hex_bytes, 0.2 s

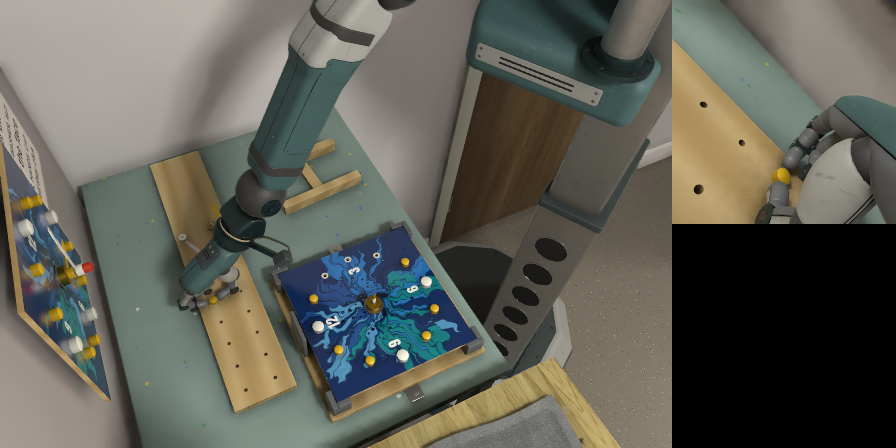R -214 833 456, -4 100 -2, -87 -5 -50, 7, tips 18 31 105, 18 63 107, 6 43 73. Base. Camera 840, 0 80 60, 100 1 0

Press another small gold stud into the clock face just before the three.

800800800800800800FAE8008197F88037F17FB800800800800800800
